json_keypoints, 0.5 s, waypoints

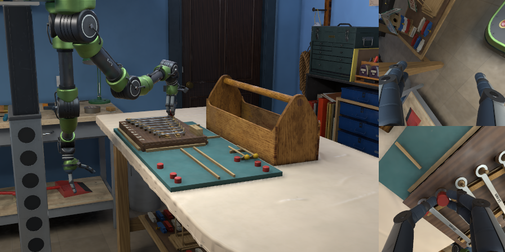R 592 219 1058, -3 -4 -100, -58 -81 5, 17, tips 0 -17 146, 12 17 146, -12 16 146. L 161 452 664, 54 2 -84, -74 -47 -49, 126, tips 0 75 145, 12 -74 147, -12 -74 147. Base. Camera -150 -1919 1528, 35 91 -23, 93 -36 0
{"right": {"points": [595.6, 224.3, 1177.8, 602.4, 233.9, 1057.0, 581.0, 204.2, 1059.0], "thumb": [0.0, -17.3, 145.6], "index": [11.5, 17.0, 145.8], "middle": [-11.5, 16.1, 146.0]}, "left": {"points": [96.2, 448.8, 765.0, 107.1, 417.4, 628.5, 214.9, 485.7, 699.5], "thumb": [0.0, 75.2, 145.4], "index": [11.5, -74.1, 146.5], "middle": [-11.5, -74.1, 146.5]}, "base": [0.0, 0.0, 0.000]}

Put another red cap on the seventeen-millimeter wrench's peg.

{"right": {"points": [593.9, 221.6, 1194.9, 603.0, 234.3, 1073.9, 577.3, 198.6, 1076.2], "thumb": [0.0, -20.7, 145.6], "index": [11.5, 19.5, 145.8], "middle": [-11.5, 19.8, 146.1]}, "left": {"points": [96.5, 448.9, 765.0, 107.2, 417.4, 628.5, 215.2, 485.7, 699.5]}, "base": [-0.1, 0.0, 0.000]}
